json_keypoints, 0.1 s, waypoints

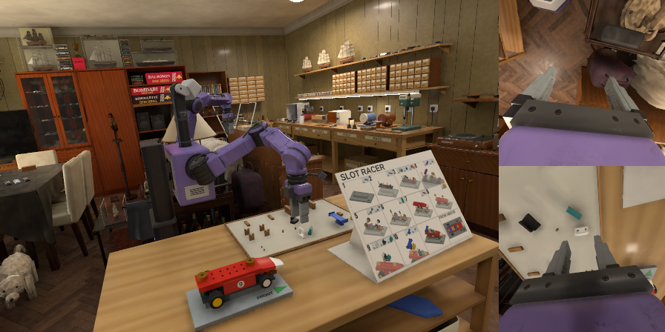R 297 -610 89, 1 0 -100, -1 -100 0, 46. L 417 404 288, 0 0 -100, 0 100 0, 94. Base. Camera -164 -1340 492, 36 90 -24, 91 -39 -9
{"right": {"points": [296.4, -609.7, 208.9, 297.8, -577.1, 88.9, 296.8, -642.6, 88.9]}, "left": {"points": [417.5, 403.7, 407.9, 417.5, 460.8, 288.0, 417.4, 346.8, 287.9]}, "base": [0.0, 0.0, 0.000]}

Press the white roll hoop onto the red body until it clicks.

{"right": {"points": [301.9, -611.1, 171.9, 302.9, -578.4, 51.9, 301.4, -643.9, 51.9]}, "left": {"points": [417.5, 403.6, 408.0, 417.5, 460.6, 288.0, 417.5, 346.6, 288.0]}, "base": [0.7, 0.0, 0.001]}
